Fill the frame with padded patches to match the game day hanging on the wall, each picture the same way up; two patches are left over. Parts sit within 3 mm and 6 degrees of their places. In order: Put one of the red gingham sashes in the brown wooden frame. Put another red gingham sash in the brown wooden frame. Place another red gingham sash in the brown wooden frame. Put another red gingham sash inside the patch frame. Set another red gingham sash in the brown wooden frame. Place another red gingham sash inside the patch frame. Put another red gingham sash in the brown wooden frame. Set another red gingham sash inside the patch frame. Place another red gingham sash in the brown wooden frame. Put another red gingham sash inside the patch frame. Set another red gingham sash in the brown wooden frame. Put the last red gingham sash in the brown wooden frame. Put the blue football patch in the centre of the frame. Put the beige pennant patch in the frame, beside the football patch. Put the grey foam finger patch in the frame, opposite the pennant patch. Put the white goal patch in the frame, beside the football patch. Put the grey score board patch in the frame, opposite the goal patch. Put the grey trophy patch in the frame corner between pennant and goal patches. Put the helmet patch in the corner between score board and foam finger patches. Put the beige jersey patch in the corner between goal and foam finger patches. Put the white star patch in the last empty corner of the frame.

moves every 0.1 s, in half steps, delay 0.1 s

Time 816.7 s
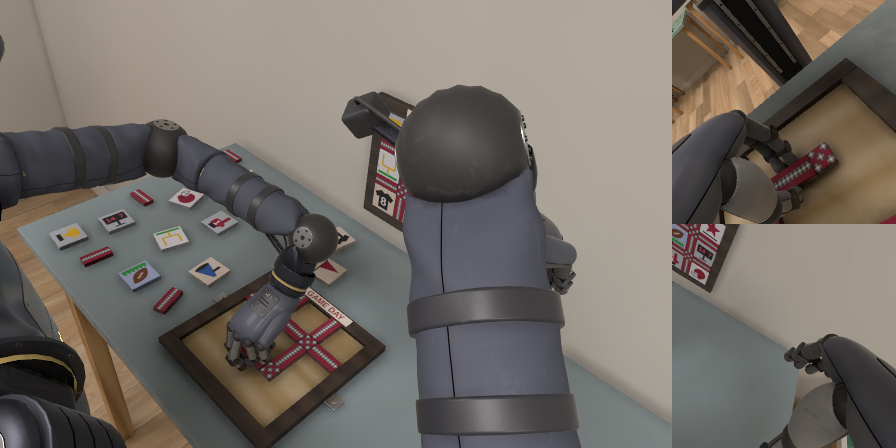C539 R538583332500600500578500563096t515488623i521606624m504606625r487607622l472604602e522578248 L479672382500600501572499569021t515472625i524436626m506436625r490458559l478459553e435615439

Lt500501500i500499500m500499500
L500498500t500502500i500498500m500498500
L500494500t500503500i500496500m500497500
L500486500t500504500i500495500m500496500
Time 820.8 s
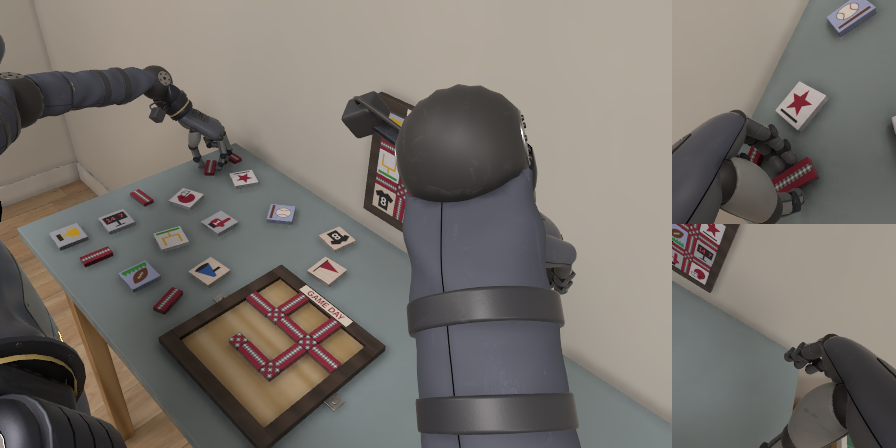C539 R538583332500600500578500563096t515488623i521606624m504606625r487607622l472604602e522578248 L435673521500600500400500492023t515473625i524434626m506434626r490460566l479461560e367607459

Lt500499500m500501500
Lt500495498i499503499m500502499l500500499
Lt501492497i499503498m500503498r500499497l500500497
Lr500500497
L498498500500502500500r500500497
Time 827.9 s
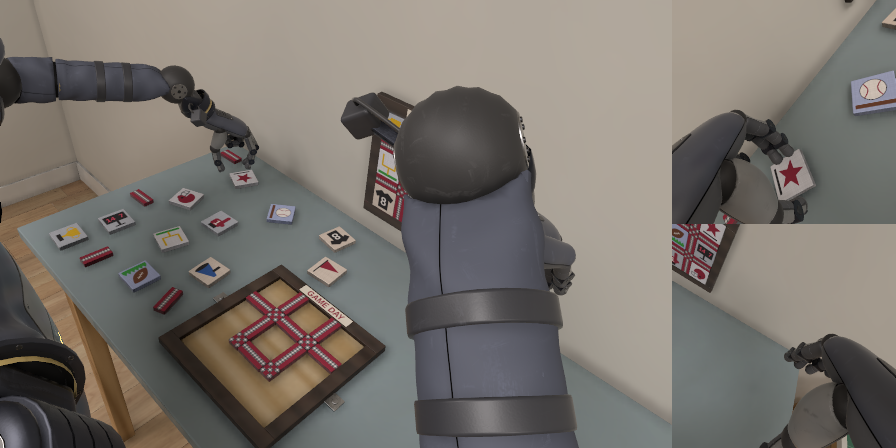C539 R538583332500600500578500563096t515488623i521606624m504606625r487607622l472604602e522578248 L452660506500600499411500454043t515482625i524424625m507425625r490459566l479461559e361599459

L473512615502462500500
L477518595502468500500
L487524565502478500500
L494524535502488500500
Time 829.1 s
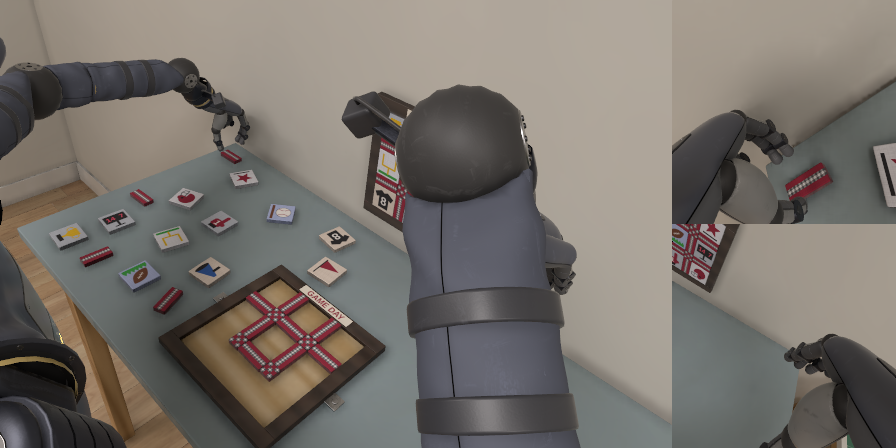C539 R538583332500600500578500563096t515488623i521606624m504606625r487607622l472604602e522578248 L445666536500600500432500427042t515482625i524424625m507425625r490459566l479461559e376604461

L501536494i500505500m500505500
L500528498t500495500i500505500m500505500
L498516500t500495500i500505500m500505500
Lt500495500i500505500m500505500
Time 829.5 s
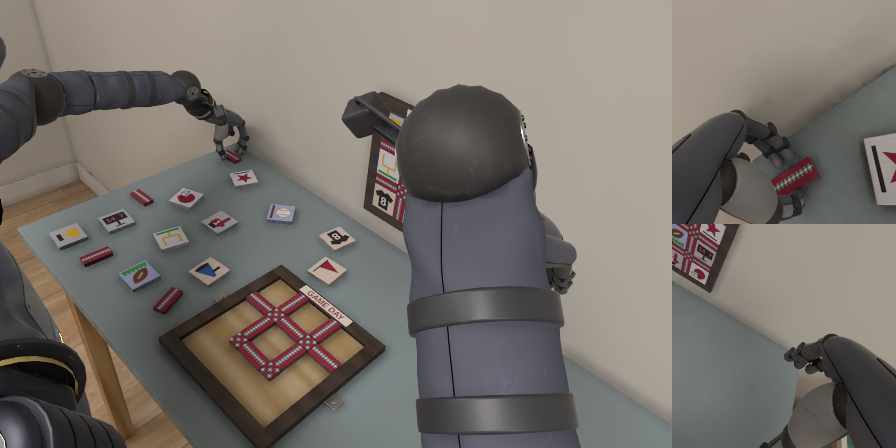C539 R538583332500600500578500563096t515488623i521606624m504606625r487607622l472604602e522578248 L445673535500600500432500426031t515476625i524430625m507430625r490459566l479461559e376606461

L500500500t500495500i500505500m500505500
Lt500495500i500505500m500505500
Lt500500499i500503500m500501500
Lt500495498m499502499
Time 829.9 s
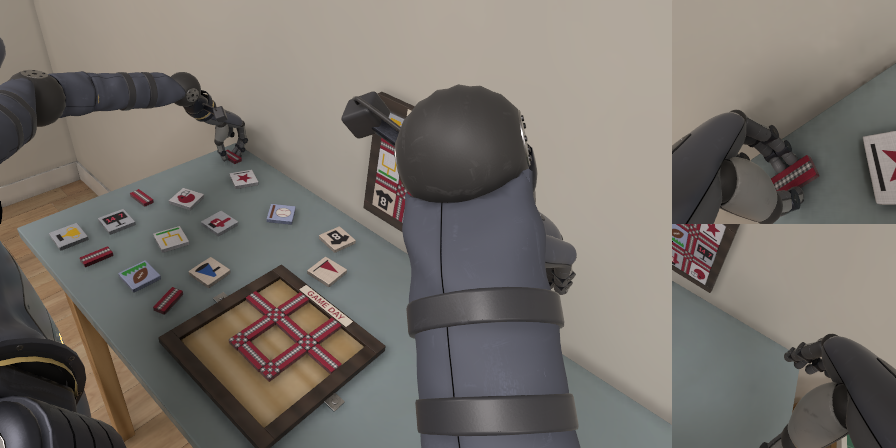C539 R538583332500600500578500563096t515488623i521606624m504606625r487607622l472604602e522578248 L445674535500600500433500426021t515472625i524436626m507436626r490459566l479461559e376607461

L500498498t501492498i499502499m499502498r500500497l501499498
L500480498m500503499
L502460492500504500500i499503499r500500497l501500497e487474501
L507446469499518498500t500494499r500500497l500500498
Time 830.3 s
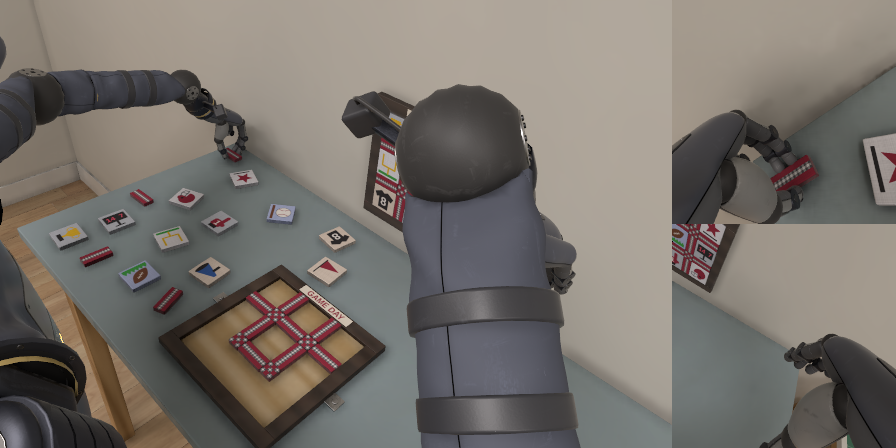C539 R538583332500600500578500563096t515488623i521606624m504606625r487607622l472604602e522578248 L446671535500600500432500426021t515471624i523435626m506435625r490459563l479460557e376606461

L517442438499534498500l500500498
L526458408498550500500
L533478387498562500500r500499498l500499498
L536494375496568499500
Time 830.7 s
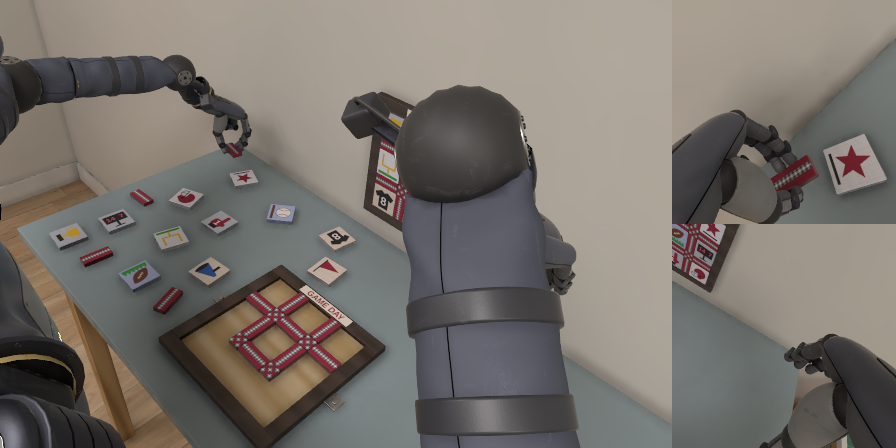C539 R538583332500600500578500563096t515488623i521606624m504606625r487607622l472604602e522578248 L449661523501600500418500443021t515471625i523436626m507436626r490459561l479460555e368601460

L538498373496570499500
L538500373494570499500
L538500373494570499500e510502502
L539500371496572501500
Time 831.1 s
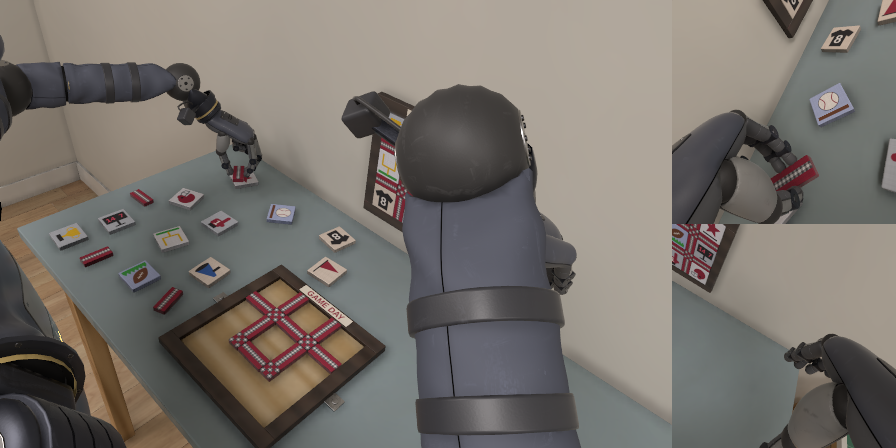C539 R538583332500600500578500563096t515488623i521606624m504606625r487607622l472604602e522578248 L457660493500600497400500496021t515471625i523436626m507436626r490458559l479460554e364602459

L539500371496572501500
L539500371496570501500
L538500373496570501500
L538500373496570501500e562508507
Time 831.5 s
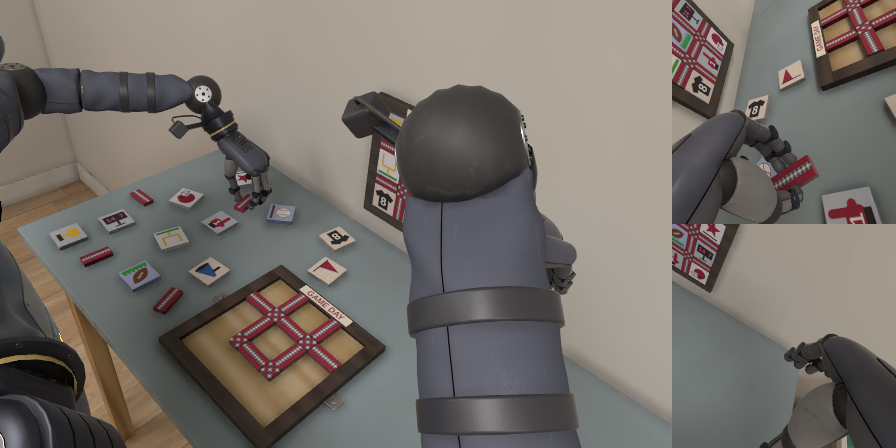C539 R538583332500600500578500563096t515488623i521606624m504606625r487607622l472604602e522578248 L465660466498600496412500547021t515471625i523436626m507436626r490458559l479460554e370604460

L538500373496568501500
L538500373497568503500
L538500373497570503500
L538500373497570503500e604510488
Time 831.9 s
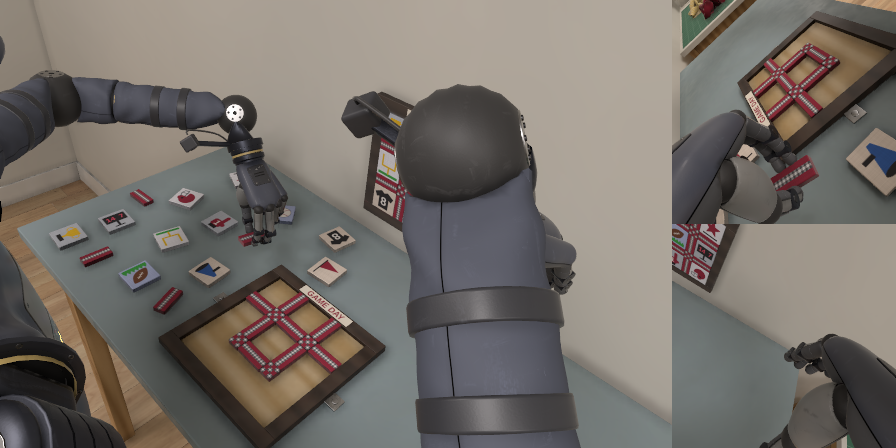C539 R538583332500600500578500563096t515488623i521606624m504606625r487607622l472604602e522578248 L473660439494600496446500584021t515471625i523436626m507436626r490458559l479460554e385606461

L538500373499568504500e612506479
L538500373500568502500e616504470
L536500373500568502500
L536502373499568504500
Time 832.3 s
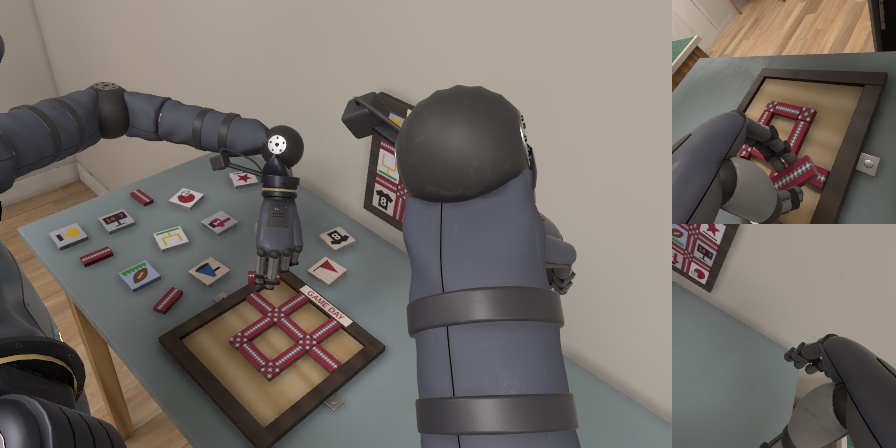C539 R538583332500600500578500563096t515488623i521606624m504606625r487607622l472604602e522578248 L481660412491600500495500600021t515471625i523436626m507436626r490458559l479460554e408608457

L538502373499568504500
L536504373500568502500e626500413
L536508375500566502500e616498400
L532518390502558500500e598502398
